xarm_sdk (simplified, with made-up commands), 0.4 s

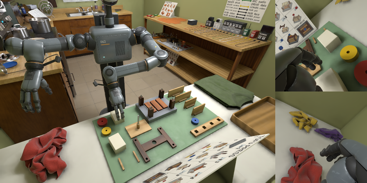R 560 -401 254, 0 0 -100, 94 -34 0, 96, tips 17 -13 122, 29 106 123, 6 107 125, -18 107 121. L 546 -83 79, 0 0 -100, -99 -17 0, 96, tips 17 13 122, 29 -106 123, 6 -107 125, -13 -40 67. Camera 1155 -154 672, -76 25 -60, 31 95 0
right.set_servo_cartesian([559.8, -400.6, 254.2, 179.9, 0.0, 70.4])
right.set_gripper_position(850)
right.move_thumb(16.9, -12.7, 121.9)
right.move_index(29.1, 106.0, 123.5)
right.move_middle(5.6, 107.0, 124.6)
right.move_ring(-18.0, 106.8, 121.1)
left.set_servo_cartesian([546.5, -83.0, 78.8, -180.0, -0.1, -80.1])
left.set_gripper_position(850)
left.move_thumb(17.1, 12.8, 121.6)
left.move_index(29.1, -106.1, 123.1)
left.move_middle(5.6, -107.0, 124.7)
left.move_ring(-13.1, -40.1, 66.7)

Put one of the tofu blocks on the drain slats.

right.move_thumb(16.8, -12.7, 121.9)
left.set_servo_cartesian([546.8, -82.6, 54.7, -180.0, -0.1, -80.1])
left.set_gripper_position(652)
left.move_thumb(17.1, -1.9, 123.9)
left.move_index(27.1, -90.2, 125.1)
left.move_middle(5.6, -93.9, 124.7)
left.move_ring(-13.2, -40.0, 66.5)
